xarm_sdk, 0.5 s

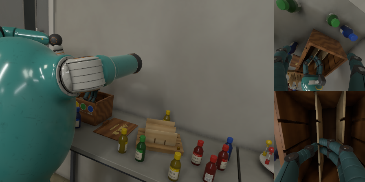R 443 61 92, -16 15 -98, 99 1 -16, 0, tips 0 -9 145, 12 7 145, -12 7 147. L 411 201 208, 10 -25 -96, 91 42 -1, 126, tips 0 75 145, 12 -74 147, -12 -74 147. Base. Camera -456 -618 541, 88 37 -29, 42 -90 12
right.set_servo_cartesian([442.7, 60.9, 91.8, -170.7, -8.6, 89.1])
right.set_gripper_position(0)
right.move_thumb(0.0, -9.1, 145.5)
right.move_index(11.5, 6.7, 145.4)
right.move_middle(-11.5, 6.8, 146.6)
left.set_servo_cartesian([410.6, 201.0, 208.5, -179.3, 15.8, 114.8])
left.set_gripper_position(850)
left.move_thumb(0.0, 75.1, 145.4)
left.move_index(11.5, -74.0, 146.6)
left.move_middle(-11.5, -74.0, 146.6)
base.move(0.0, 0.0, 0.0)

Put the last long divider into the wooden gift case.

right.set_servo_cartesian([442.5, 60.8, 90.4, -170.6, -8.6, 88.9])
right.set_gripper_position(51)
right.move_thumb(0.0, -13.5, 145.9)
right.move_index(11.5, 11.1, 145.6)
right.move_middle(-11.5, 11.4, 147.0)
left.set_servo_cartesian([410.6, 201.0, 208.7, -179.3, 15.8, 114.8])
